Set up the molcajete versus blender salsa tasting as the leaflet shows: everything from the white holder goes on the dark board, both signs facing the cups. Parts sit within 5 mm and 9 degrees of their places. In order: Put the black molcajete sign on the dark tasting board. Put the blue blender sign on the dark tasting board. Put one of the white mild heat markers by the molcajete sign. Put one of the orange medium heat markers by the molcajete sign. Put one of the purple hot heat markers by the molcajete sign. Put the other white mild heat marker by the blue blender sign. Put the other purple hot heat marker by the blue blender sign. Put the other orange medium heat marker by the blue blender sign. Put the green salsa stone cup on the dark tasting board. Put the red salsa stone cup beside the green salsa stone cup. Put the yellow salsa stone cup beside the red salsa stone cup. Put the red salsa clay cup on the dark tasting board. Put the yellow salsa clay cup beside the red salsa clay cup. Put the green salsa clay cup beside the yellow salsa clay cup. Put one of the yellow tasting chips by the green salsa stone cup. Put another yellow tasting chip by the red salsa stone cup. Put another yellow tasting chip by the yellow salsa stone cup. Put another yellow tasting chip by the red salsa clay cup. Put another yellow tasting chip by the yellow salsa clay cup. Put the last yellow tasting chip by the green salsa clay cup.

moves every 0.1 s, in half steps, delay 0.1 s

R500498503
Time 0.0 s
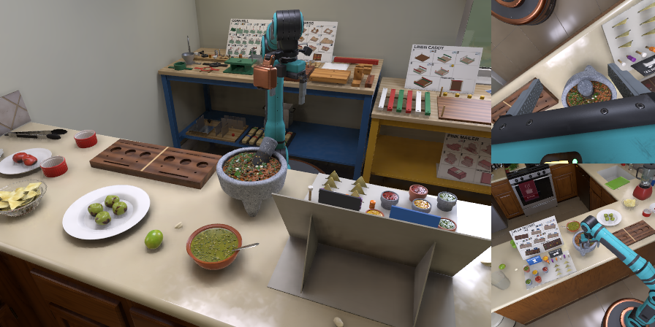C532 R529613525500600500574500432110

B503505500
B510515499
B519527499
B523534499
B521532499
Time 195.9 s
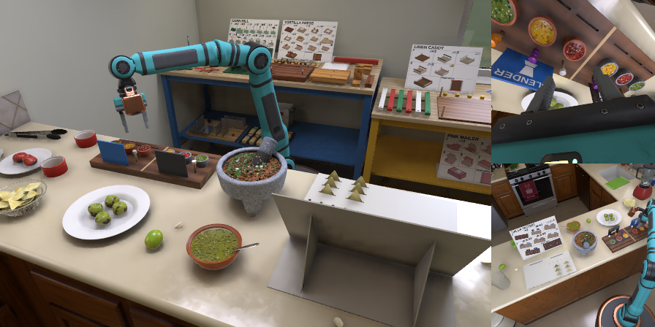C532 R392647548511597476591500542064

R639476445504486501500
R639478445503486503500
R639480445503486503500
R639480445503486503500
R637478446504486501500
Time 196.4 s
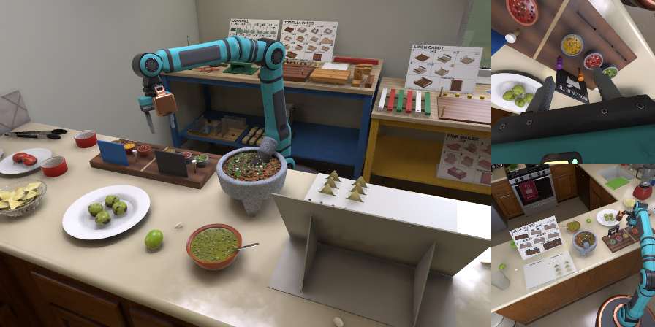C532 R420643537511598481586501551064

R637480446504486501500
R637478446504484501500
R637478446503484503500
R639476447503484503500
R637476446503484503500
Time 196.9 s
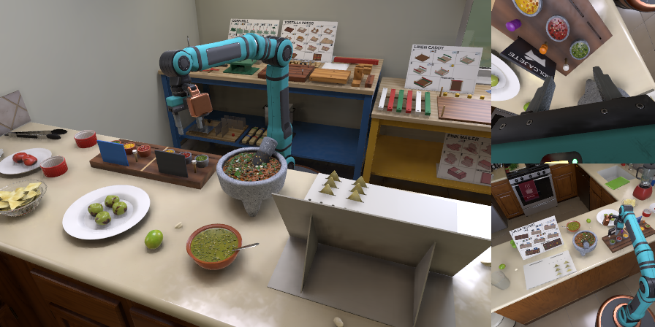C532 R448639526510598485580500560064

R637474446504484501500
R637472446504486501500
R637470446503486503500
R637470446503486503500
R636470445503484503500
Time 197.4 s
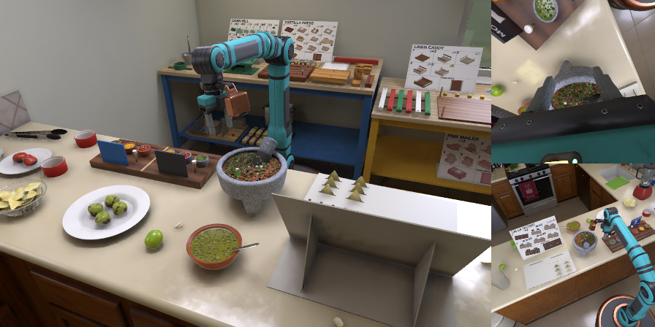C532 R476634514509599490574500568064

R636474445503484503500
R636478445503484503500
R637482446503486503500
R637488446503486503500
R637500443503486503500
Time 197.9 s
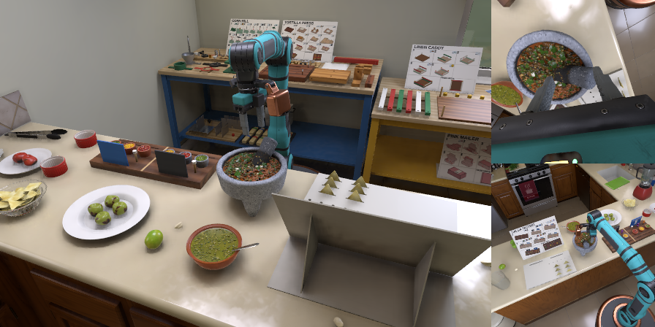C532 R504630503507600493566500575064

R637508443503484503500
R636520445503486503500
R635526446503486503500
R632536447503486503500
R631542448503486503500
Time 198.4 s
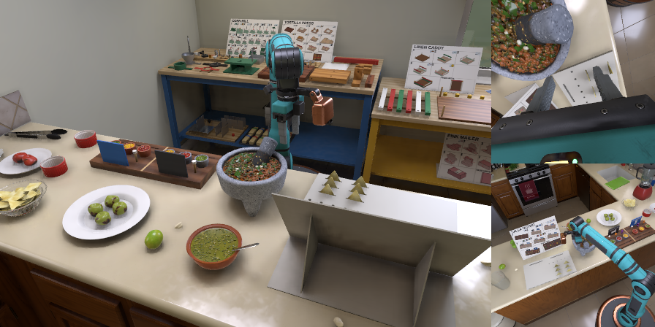C532 R531633492504600497558500581064

R629550447503488503500
R628554448502488501500
R625560449500488503500
R624564450500488503500
R620570452500488503500
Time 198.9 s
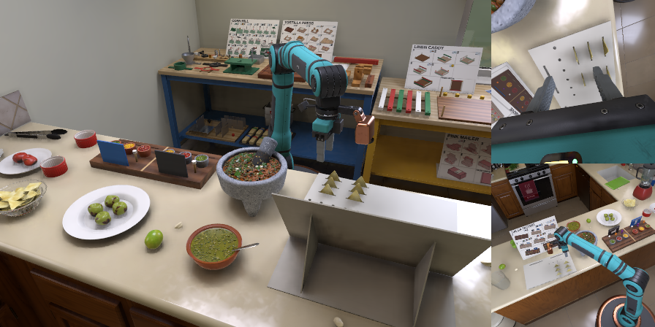C532 R557644481502600499550500586064

R614576455502490501500
R598580462502492501500
R577582471502494501500
R548570483500496500500
R525556492
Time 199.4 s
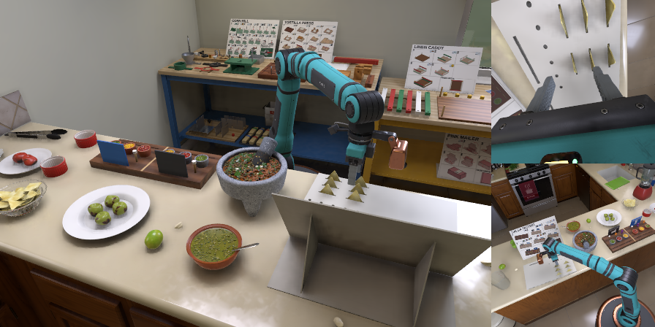C532 R578660472500600500545500589064

R508532499
hold
R502504501
hold
hold
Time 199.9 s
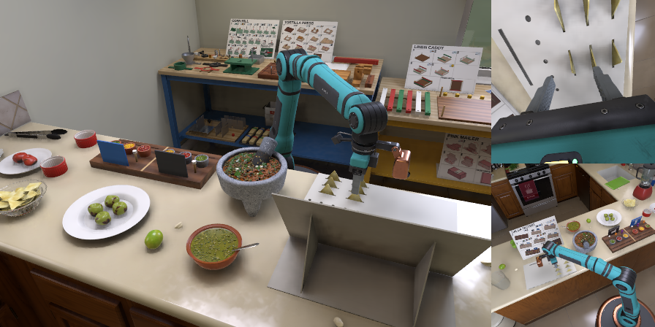C532 R580666471500600500544500590064

hold
hold
R499496504
R498496506
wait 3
R497500503500500500460
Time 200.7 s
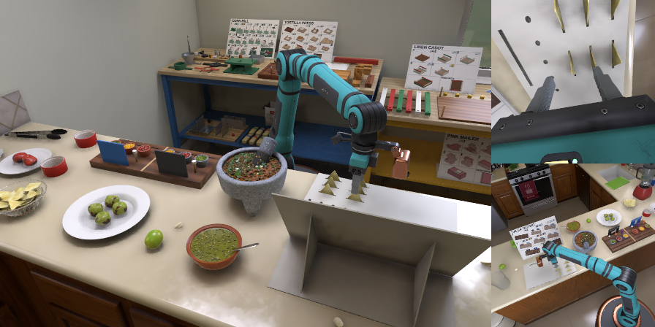C532 R580666472500600500544500590064

R497502503500500500460
R499512502500500500464
R499520502
R499532502
R499538502
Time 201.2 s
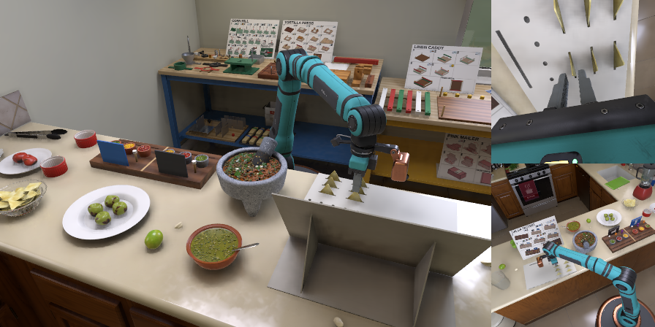C532 R579669471500600500544500590018

R500536503
R500528503
hold
hold
hold
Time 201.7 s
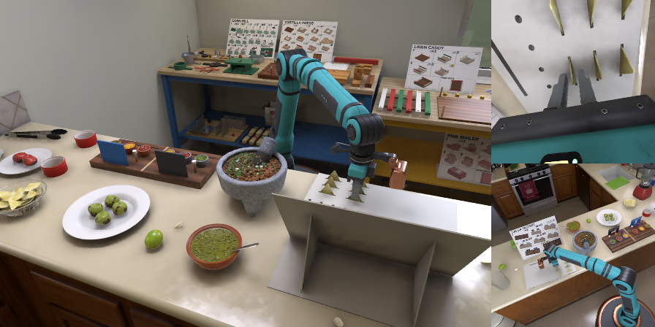C532 R579675471500600500544500590018

hold
R499498502500500500482
hold
hold
hold
hold
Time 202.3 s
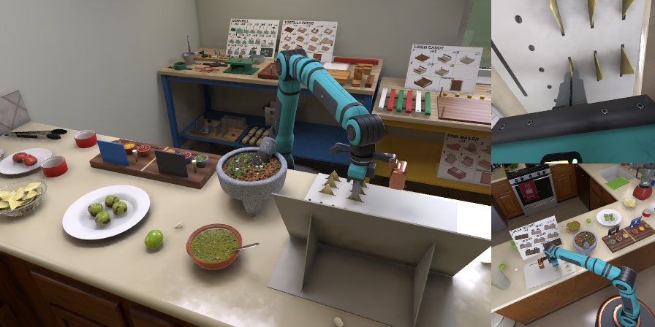C532 R579675471500600500544500590001

R500496503
R500490503
R500476503
R496454507
R491428516
R479414537
R460412566500498500500
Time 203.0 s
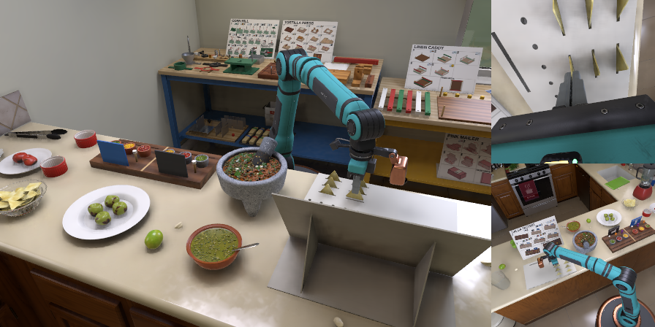C532 R579670472500600500544500590001

R439424590
R425440607500498500500
R416456615500498500500
R410468615
R403476612500498500500
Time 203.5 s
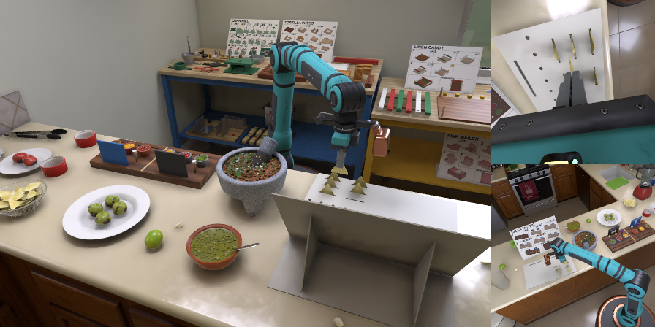C532 R567655489500600500543500590001

R398482608
R394484604500496500500
R389484600
R384484593500496503500
R380484589
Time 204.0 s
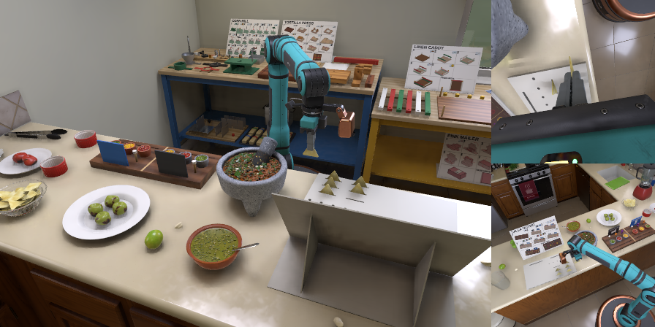C532 R546652510501600500541500591001

R375484583500498503500
R372482577502498501500
R370482570
R368482563502498501500
R363484557500496503500
